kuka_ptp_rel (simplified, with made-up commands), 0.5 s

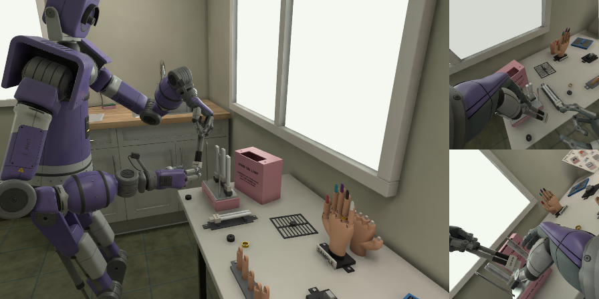R joints -12 28 -22 119 -58 -12 160, 378 -85 190, 54 83 -15, 84 -55 0, 56, tips 15 11 124, 23 82 125, 6 83 125, -10 40 66. L joints 56 20 -41 115 39 -104 66, 431 4 291, -21 -31 -93, -97 -2 23, 0, tips 16 -47 121, 23 -51 125, 5 -58 126, -10 -43 56. Torso joints 525. Base. Camera 336 -1073 607, 16 93 -33, 99 -17 0

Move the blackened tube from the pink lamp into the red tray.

R: PTP_REL {A1 2.61, A2 -15.89, A3 -1.11, A4 -6.66, A5 -18.84, A6 -2.95, A7 0.57}
R: GRIP(38.4)
R: SET_thumb({thumb_x 0.1, thumb_y 5.8, thumb_z 0.0})
R: SET_index({index_x 0.0, index_y -7.4, index_z 0.0})
R: SET_middle({middle_x 0.0, middle_y -7.5, middle_z 0.0})
L: PTP_REL {A1 -0.08, A2 -0.07, A3 -0.12, A4 -0.20, A5 -0.08, A6 0.11, A7 -0.03}
